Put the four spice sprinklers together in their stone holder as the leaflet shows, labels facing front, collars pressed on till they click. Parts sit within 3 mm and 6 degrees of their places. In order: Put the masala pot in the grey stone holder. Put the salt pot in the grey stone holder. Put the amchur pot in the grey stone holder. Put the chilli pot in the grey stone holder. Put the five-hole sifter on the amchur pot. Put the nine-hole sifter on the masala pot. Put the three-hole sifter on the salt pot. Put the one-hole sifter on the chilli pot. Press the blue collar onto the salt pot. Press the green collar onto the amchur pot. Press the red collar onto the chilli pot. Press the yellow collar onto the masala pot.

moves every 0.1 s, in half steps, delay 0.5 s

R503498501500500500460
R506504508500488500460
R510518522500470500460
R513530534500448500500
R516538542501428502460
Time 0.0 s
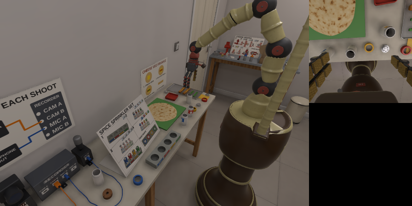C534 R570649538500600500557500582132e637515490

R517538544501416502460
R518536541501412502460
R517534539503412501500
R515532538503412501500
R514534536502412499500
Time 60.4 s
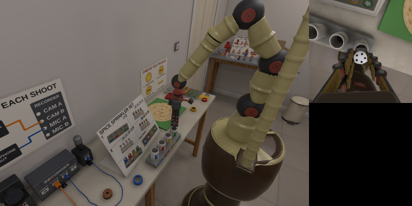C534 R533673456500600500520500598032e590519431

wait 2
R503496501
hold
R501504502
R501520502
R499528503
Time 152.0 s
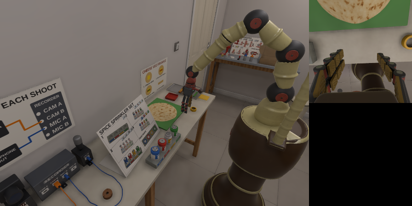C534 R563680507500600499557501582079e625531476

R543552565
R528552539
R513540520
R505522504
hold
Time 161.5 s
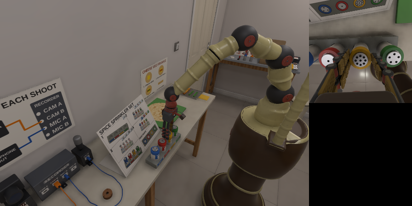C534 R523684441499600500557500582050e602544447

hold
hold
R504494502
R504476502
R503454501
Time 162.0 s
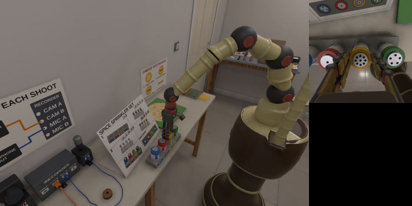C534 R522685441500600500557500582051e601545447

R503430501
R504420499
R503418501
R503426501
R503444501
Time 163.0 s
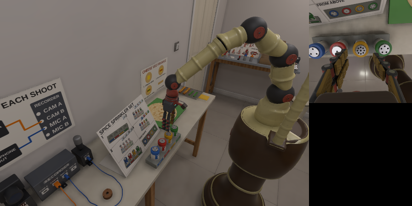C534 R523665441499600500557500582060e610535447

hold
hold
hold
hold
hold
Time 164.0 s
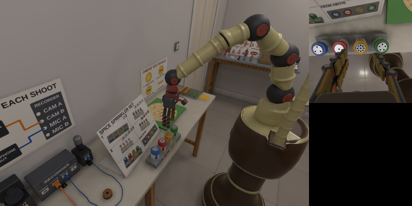C534 R523661441500600500557500582060e611533447

done
